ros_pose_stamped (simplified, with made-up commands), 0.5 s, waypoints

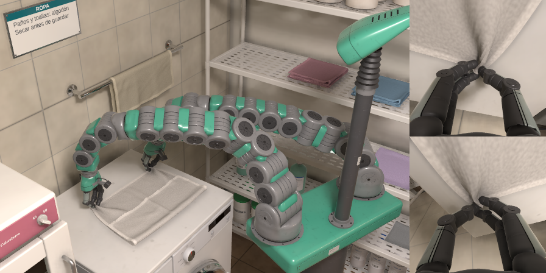R 621 418 872, 28 12 -95, -10 99 10, 0, tips 0 -5 145, 12 9 147, -12 -2 145. L 526 707 869, 6 -1 -100, -54 84 -4, 0, tips 0 7 145, 12 -7 147, -12 -4 147. Camera -899 1138 2051, 71 -46 -53, -55 -84 0
right_pose: {position: {x: 0.6213, y: 0.4178, z: 0.8716}, orientation: {x: -0.040, y: 0.987, z: 0.055, w: 0.145}}
right_gripper: {position: 0.0000}
right_thumb: {thumb_x: 0.0000, thumb_y: -0.0048, thumb_z: 0.1454}
right_index: {index_x: 0.0115, index_y: 0.0094, index_z: 0.1474}
right_middle: {middle_x: -0.0115, middle_y: -0.0022, middle_z: 0.1451}
left_pose: {position: {x: 0.5259, y: 0.7073, z: 0.8688}, orientation: {x: -0.281, y: 0.959, z: -0.012, w: 0.027}}
left_gripper: {position: 0.0000}
left_thumb: {thumb_x: 0.0000, thumb_y: 0.0074, thumb_z: 0.1451}
left_index: {index_x: 0.0115, index_y: -0.0072, index_z: 0.1469}
left_middle: {middle_x: -0.0115, middle_y: -0.0036, middle_z: 0.1466}

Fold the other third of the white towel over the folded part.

right_pose: {position: {x: 0.6036, y: 0.4103, z: 0.9062}, orientation: {x: -0.046, y: 0.987, z: 0.053, w: 0.144}}
right_gripper: {position: 0.0002}
right_thumb: {thumb_x: 0.0000, thumb_y: 0.0190, thumb_z: 0.1305}
right_index: {index_x: 0.0115, index_y: -0.0138, index_z: 0.1366}
right_middle: {middle_x: -0.0115, middle_y: -0.0172, middle_z: 0.1364}
left_pose: {position: {x: 0.5091, y: 0.7023, z: 0.9043}, orientation: {x: -0.285, y: 0.958, z: -0.009, w: 0.033}}
left_thumb: {thumb_x: 0.0000, thumb_y: -0.0161, thumb_z: 0.1310}
left_index: {index_x: 0.0115, index_y: 0.0137, index_z: 0.1365}
left_middle: {middle_x: -0.0115, middle_y: 0.0153, middle_z: 0.1365}
